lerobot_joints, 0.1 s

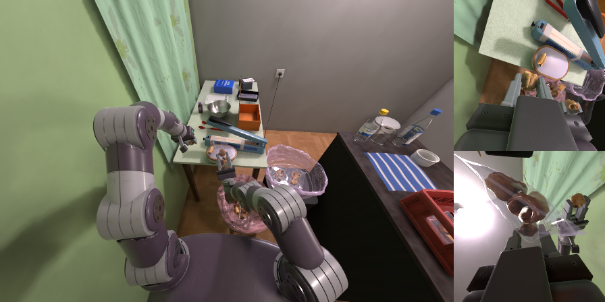R joints -33 62 67 30 7 -115 161, 516 74 911, 64 28 72, -21 96 -18, 39. L joints 11 20 17 93 28 28 -23, 559 239 949, 44 -14 -89, 14 -97 22, 33. Torso joints 622. Base. Head 5 48. Camera 22 8 1497, 66 6 -74, 9 -100 0
{"right_j1.pos": -32.6, "right_j2.pos": 62.1, "right_j3.pos": 66.9, "right_j4.pos": 30.3, "right_j5.pos": 7.0, "right_j6.pos": -115.3, "right_j7.pos": 161.3, "right_grip.pos": 42, "left_j1.pos": 11.3, "left_j2.pos": 20.5, "left_j3.pos": 17.2, "left_j4.pos": 93.0, "left_j5.pos": 28.1, "left_j6.pos": 27.8, "left_j7.pos": -22.7, "left_grip.pos": 36, "t1.pos": 622.5, "forward.pos": 0.0, "left.pos": 0.0, "turn_left.pos": 0.0, "pan.pos": 5.0, "tilt.pos": 48.0}

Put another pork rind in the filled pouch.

{"right_j1.pos": -32.6, "right_j2.pos": 62.1, "right_j3.pos": 66.9, "right_j4.pos": 30.3, "right_j5.pos": 7.0, "right_j6.pos": -115.3, "right_j7.pos": 161.3, "right_grip.pos": 40, "left_j1.pos": 8.9, "left_j2.pos": 19.3, "left_j3.pos": 15.6, "left_j4.pos": 91.5, "left_j5.pos": 21.8, "left_j6.pos": 33.1, "left_j7.pos": -30.9, "left_grip.pos": 34, "t1.pos": 622.5, "forward.pos": 0.0, "left.pos": 0.0, "turn_left.pos": 0.0, "pan.pos": 4.9, "tilt.pos": 48.0}
